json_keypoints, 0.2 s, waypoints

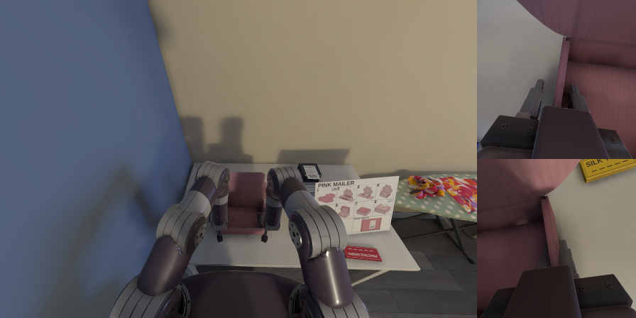R 468 -129 808, 56 0 -83, 0 -100 0, 14. L 467 117 809, 57 13 -81, 0 -99 -16, 46. Base. Camera 20 1 1653, 73 1 -69, 2 -100 0
{"right": {"points": [400.1, -128.3, 906.9, 467.7, -111.7, 807.7, 467.5, -145.3, 807.7]}, "left": {"points": [399.5, 100.7, 906.2, 467.3, 84.3, 803.2, 467.5, 149.0, 813.9]}, "base": [0.0, 0.0, 0.000]}

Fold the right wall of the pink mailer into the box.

{"right": {"points": [398.4, -128.4, 895.1, 467.9, -95.1, 797.4, 468.4, -160.6, 797.4]}, "left": {"points": [398.2, 101.8, 900.0, 468.5, 85.2, 798.7, 468.4, 149.9, 809.3]}}
